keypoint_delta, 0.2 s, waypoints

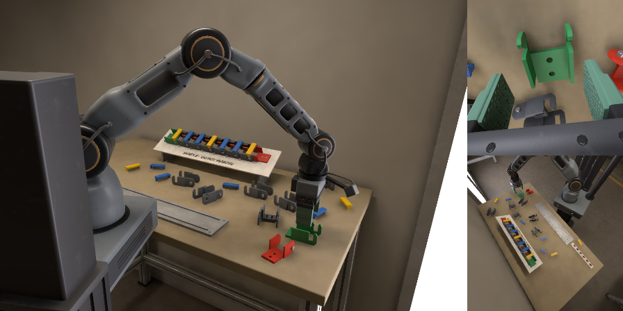R 206 419 777, 0 100 0, -43 0 -90, 75. Base. Camera 489, 1 33 95, 100 -3 0

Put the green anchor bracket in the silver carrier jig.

R500529494501500500501500500 B500500500
